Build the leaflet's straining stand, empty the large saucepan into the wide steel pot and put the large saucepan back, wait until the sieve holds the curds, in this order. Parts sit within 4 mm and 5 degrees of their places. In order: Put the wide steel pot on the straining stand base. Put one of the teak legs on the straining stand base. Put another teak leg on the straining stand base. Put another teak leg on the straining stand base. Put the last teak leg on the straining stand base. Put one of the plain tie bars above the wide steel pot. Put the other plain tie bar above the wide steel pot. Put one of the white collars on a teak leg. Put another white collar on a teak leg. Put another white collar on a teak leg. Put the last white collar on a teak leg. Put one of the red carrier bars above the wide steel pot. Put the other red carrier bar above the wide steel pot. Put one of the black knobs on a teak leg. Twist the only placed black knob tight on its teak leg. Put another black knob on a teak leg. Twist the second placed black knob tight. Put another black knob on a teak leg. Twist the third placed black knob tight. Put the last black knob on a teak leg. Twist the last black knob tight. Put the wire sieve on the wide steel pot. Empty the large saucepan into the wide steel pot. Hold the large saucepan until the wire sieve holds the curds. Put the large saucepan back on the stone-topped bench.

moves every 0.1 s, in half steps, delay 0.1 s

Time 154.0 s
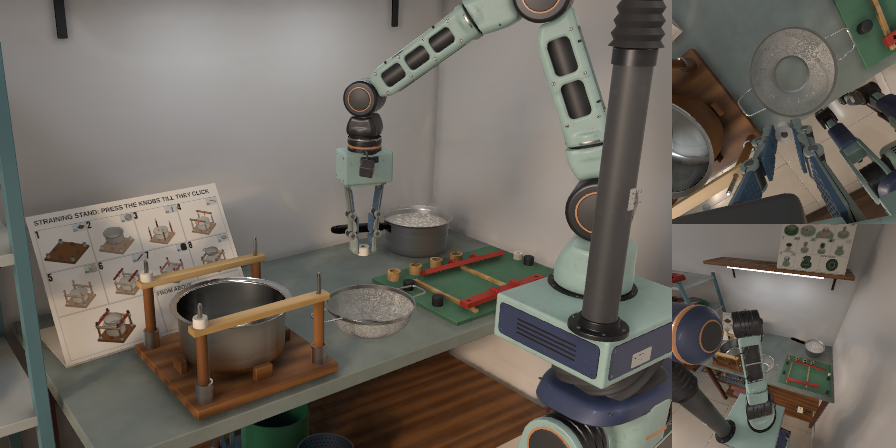C518 R510614583501600500596499527022e581499556

R441478413
R443486421
R451494431
R466506452
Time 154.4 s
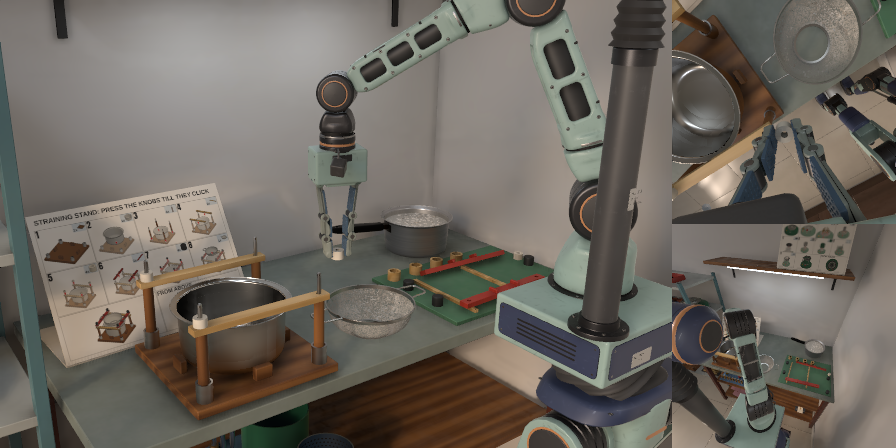C518 R498610565501600500596499527022e575500553

R480514472
R492512489
hold
R500500500
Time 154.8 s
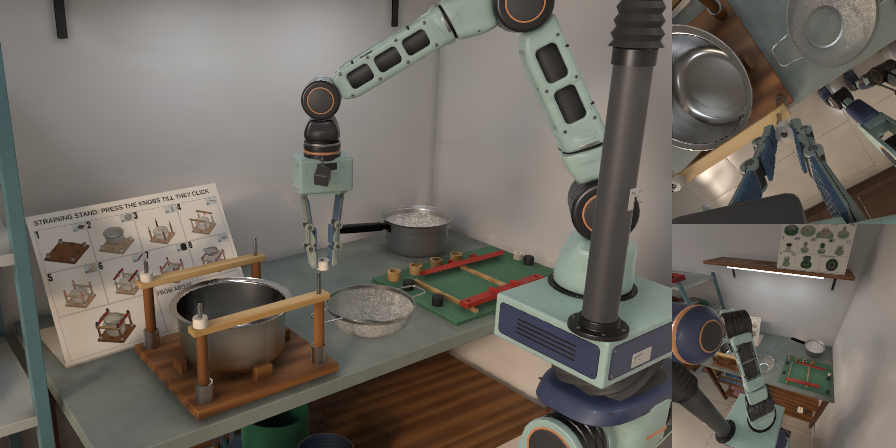C518 R492611558501600500596499527022e570502552

hold
hold
R497502501
R494504504
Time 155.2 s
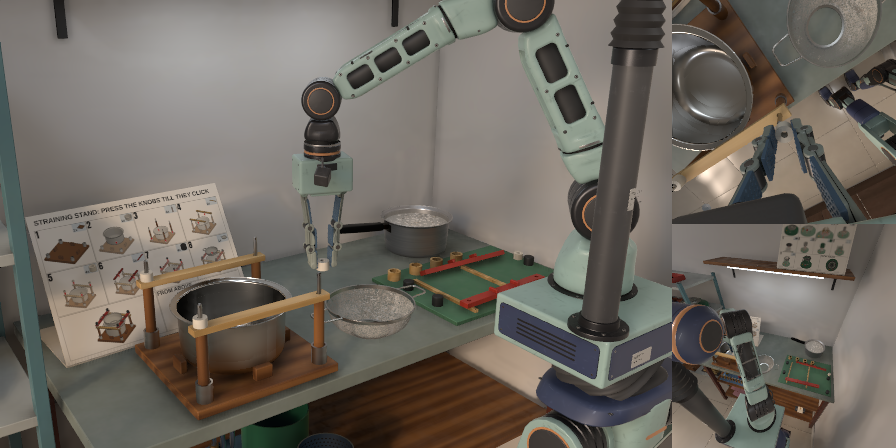C518 R492611558500600500596500527022e571502552

R493506505
R493506505
R495508502
R497510501
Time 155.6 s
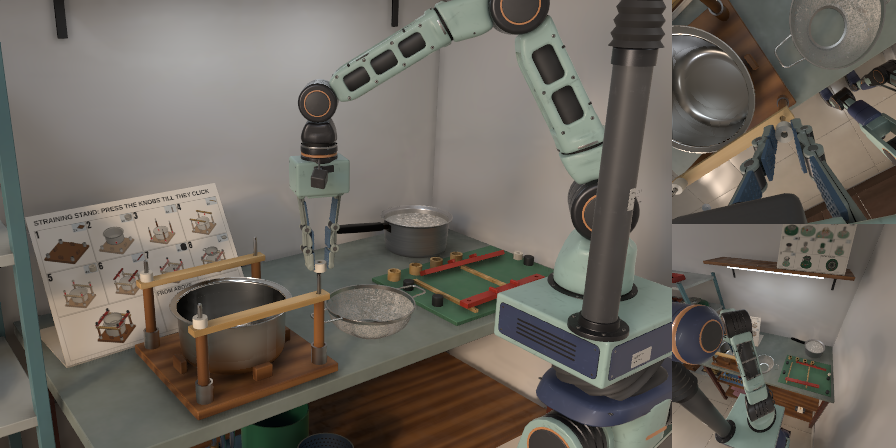C518 R491613559500600500596500527022e569503552

R500510500
R500510500
R500510500
R500512500
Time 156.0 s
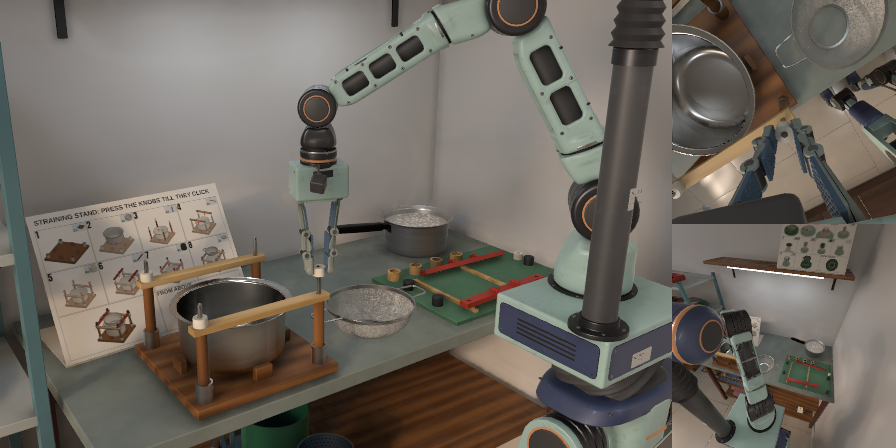C518 R491615559500600500596500527022e568504552

R500510500
R500510500
R502510501
R502512501
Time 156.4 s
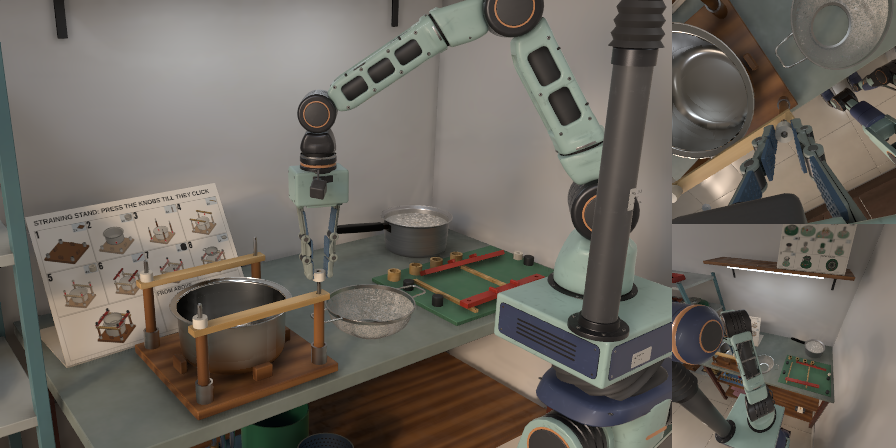C518 R490617559500600500596500527022e567504553

R500512500
R500510500
R500510500
R500510500
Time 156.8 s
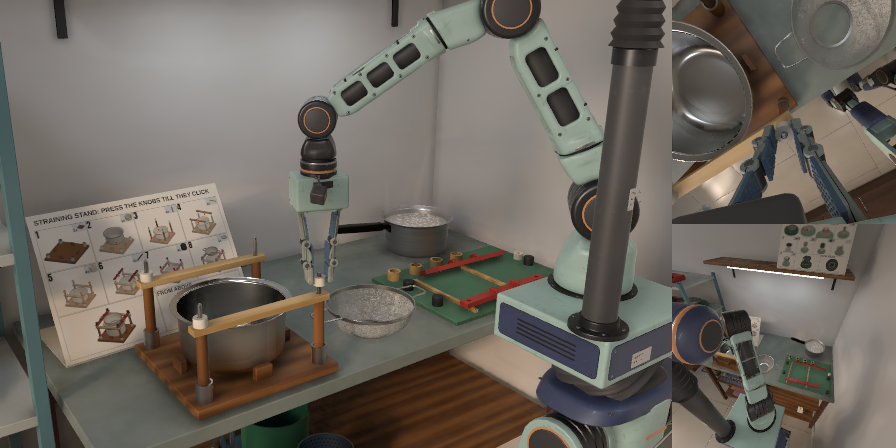C518 R491620559500600500596500527022e566505553

R500510500
R500510500
R499510502
R499510502
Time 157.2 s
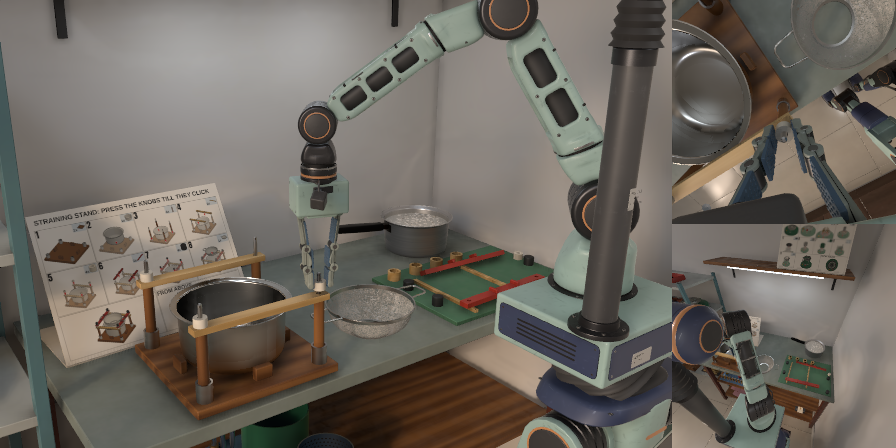C518 R491622559500600500596500527022e565505553

R500510500
R500510500
hold
hold
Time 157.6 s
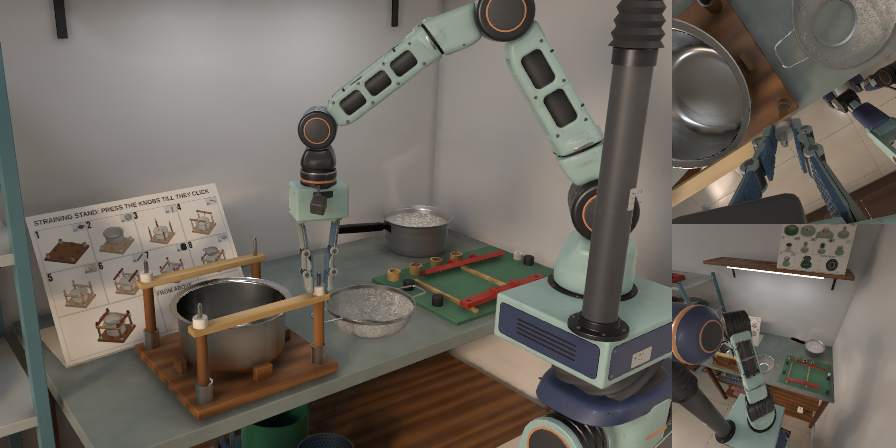C518 R490624559500600500596500527022e564506553

R500502500
hold
R500502500500500500516
hold
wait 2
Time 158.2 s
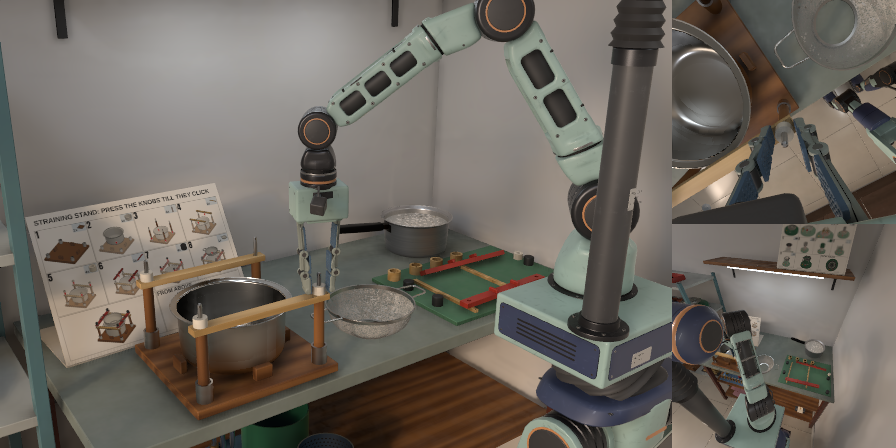C518 R490624559500600500596500527036e564506553

hold
hold
R500484500
R500464500
R504438502
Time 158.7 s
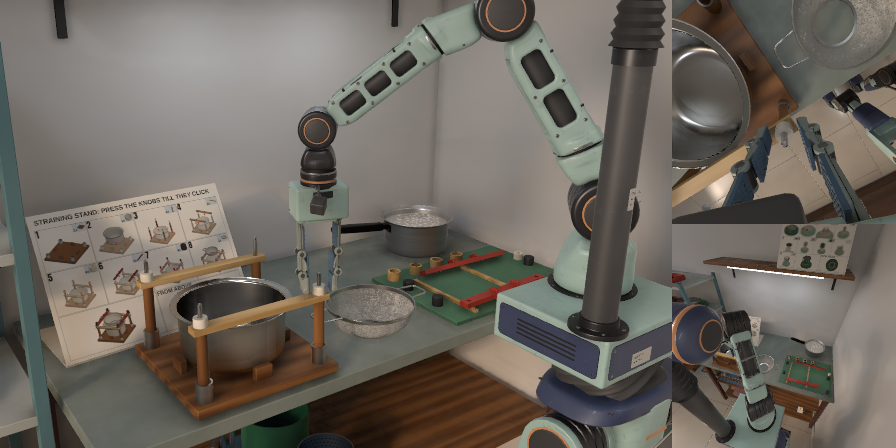C518 R490623559500600500596500527038e564506553

R509422509
R526424528500498500500
R547440550
R562468569501498498500
